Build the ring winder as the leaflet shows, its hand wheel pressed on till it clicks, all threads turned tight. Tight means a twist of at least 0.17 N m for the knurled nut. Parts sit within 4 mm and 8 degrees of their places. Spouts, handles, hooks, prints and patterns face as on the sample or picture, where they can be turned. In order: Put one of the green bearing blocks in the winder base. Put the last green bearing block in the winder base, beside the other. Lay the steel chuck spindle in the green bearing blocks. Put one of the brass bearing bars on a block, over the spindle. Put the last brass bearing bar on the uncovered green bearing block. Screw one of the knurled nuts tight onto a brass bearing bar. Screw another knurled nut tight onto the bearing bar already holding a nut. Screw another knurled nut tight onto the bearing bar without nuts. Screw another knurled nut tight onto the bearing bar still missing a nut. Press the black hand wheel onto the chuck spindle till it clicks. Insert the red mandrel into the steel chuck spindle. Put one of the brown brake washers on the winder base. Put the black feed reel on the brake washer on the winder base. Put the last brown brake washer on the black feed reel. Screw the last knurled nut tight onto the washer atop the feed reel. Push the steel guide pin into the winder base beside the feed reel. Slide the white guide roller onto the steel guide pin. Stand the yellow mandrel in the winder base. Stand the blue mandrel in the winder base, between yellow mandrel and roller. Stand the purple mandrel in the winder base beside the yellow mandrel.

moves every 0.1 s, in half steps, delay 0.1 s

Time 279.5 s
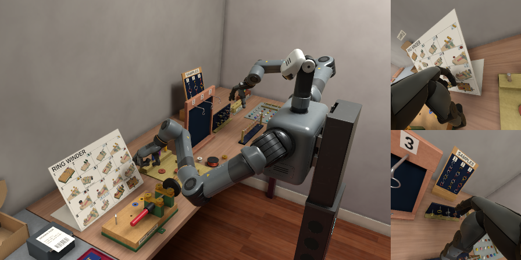C528 R568716739499600500449500586096t517489622i529604624m506605625r487540567e660643685 L457740608500600500598500521028t517484608i527423609m506457574r487460566e512712529

L539550581500476500500e518504587
L537548577500476500500e524502590
L533544568500478500500e526500584
L528536559502482501500e526496571
L519524540502488501500e519494550
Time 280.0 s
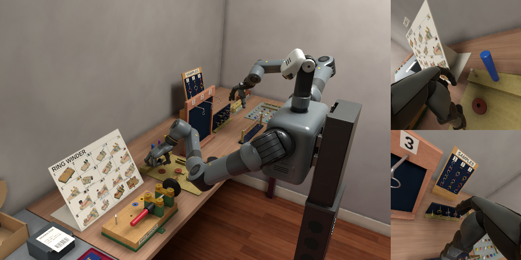C528 R568717740499600500449500586096t517489622i529604624m506605625r487540567e660643686 L467754630500600500590500543030t517485608i527423609m506456575r487460567e517713554

L511514521500492500500
L504508508
L502502501
hold
hold
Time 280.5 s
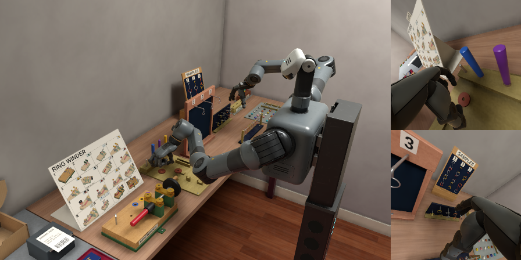C528 R568716739499600500449500586096t517489622i529604624m506605625r487540567e660643686 L470758636500600500587500549030t517485608i527422609m506456575r487460567e521712562

hold
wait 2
L500508500
L500518500
L500522500
L500522500
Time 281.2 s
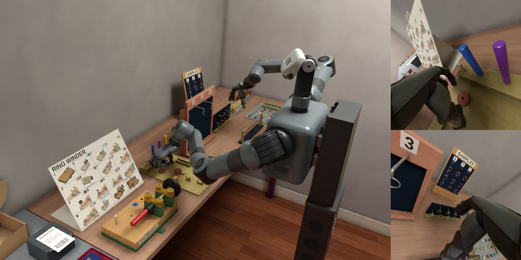C528 R568716739499600500449500586096t517489622i529604624m506605625r487540567e660643686 L470760636500600500587500549030t517485608i527422609m506456575r487460567e521713562

L500520500
L500520500
L500520500
L500518500
hold
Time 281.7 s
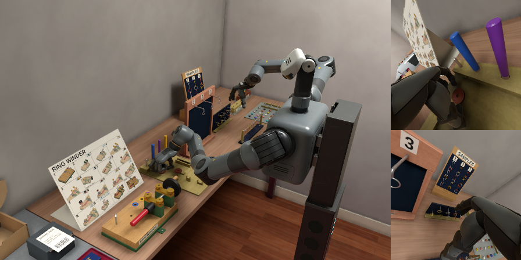C528 R568716739499600500449500586096t517489622i529604624m506605625r487540567e660643686 L470766636500600500587500549030t517485608i527422609m506456575r487460567e523714563

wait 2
Lt500498500i500501500
Lt500495500i499505500
hold
L500502500t500495499i500505500
Lt500497500i500505501
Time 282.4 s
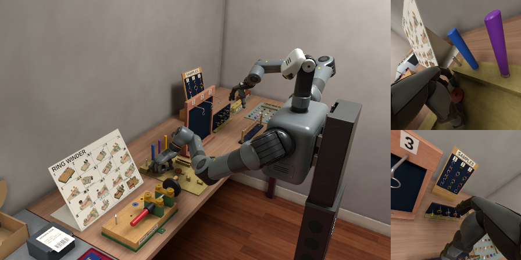C528 R568716739499600500449500586096t517489622i529604624m506605625r487540567e660643686 L470766636500600500587500549024t517482608i526426609m506456575r487460567e523714563

Lt500497500i500505500
Li500505500
Lt500498500i500505500
L500502500t500500499i500501500
Lt500498499i500502499m500500498r500500498
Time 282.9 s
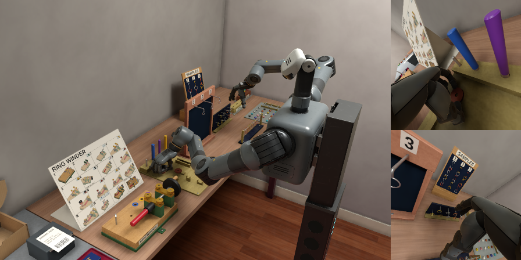C528 R568716739499600500449500586096t517489622i529604624m506605625r487540567e660643686 L470767636500600500587500549018t517478608i526432609m506456575r487460567e523714563

Lm500500497r500500497
Lt501496499i500504499m500500497
Lm500500497r500500497
Lm500500497r500499498
Lr500499498
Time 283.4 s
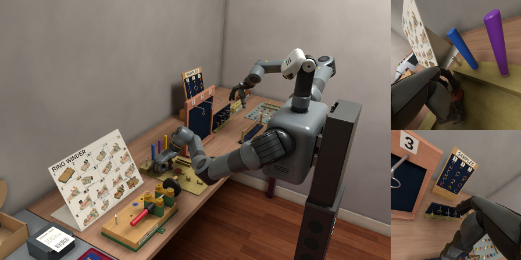C528 R568716739499600500449500586096t517489622i529604624m506605625r487540567e660643686 L470767636500600500587500549017t517477607i526432609m506456571r487460563e523714563

hold
hold
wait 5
L498490499
L498476496t500498500m500500499
L493462480500504500500i500505498r500500499
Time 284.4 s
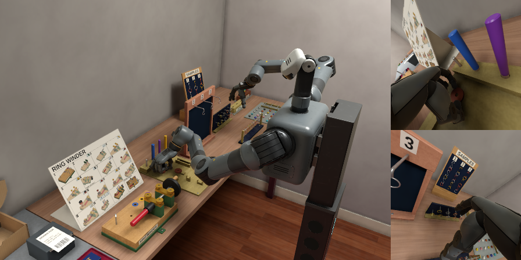C528 R568717740499600500449500586096t517489622i529604624m506605625r487540567e660643686 L470765636500600500587500549017t517477607i526432609m506456569r487459561e523714563

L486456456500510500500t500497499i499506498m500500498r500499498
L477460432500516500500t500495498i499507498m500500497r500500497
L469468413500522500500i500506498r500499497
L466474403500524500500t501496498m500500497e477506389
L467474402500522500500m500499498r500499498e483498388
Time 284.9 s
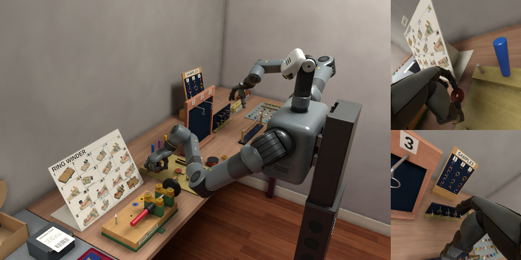C528 R568716739499600500449500586096t517489622i529604624m506605625r487540567e660643686 L464755619500600500593500536016t517477608i526432609m506456566r487458558e517716546

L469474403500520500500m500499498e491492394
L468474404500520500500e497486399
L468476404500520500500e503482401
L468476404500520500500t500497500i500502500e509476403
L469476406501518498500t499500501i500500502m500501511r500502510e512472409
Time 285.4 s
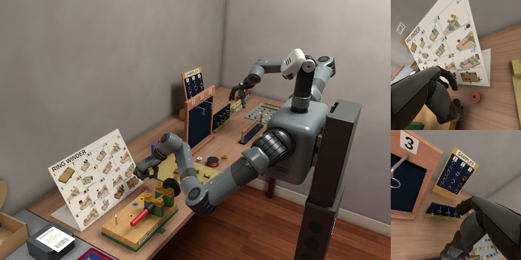C528 R568717739499600500449500586096t517489622i529604624m506605625r487540567e660643686 L455748593499600500599501517010t518473606i525438607m506455564r486457557e515714516

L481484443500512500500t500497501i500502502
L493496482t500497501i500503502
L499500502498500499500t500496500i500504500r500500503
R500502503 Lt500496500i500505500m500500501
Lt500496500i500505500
